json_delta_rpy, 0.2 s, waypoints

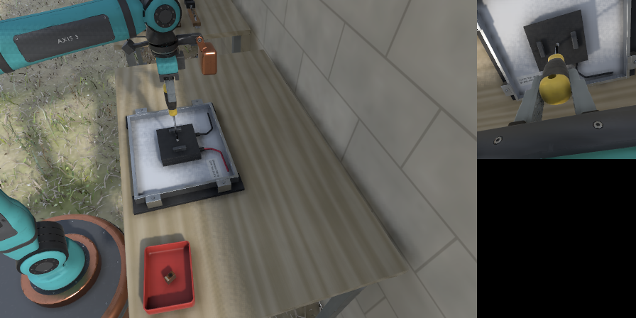R 566 -67 216, -2 -1 -100, 37 93 -2, 31. Camera 293 -721 734, 41 52 -75, 80 -60 3

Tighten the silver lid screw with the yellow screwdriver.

{"arm": {"position": {"x": -0.2, "y": 2.9, "z": 0.1}, "rotation": {"roll": 0.1, "pitch": 0.0, "yaw": 58.3}, "grip": 0.19}}
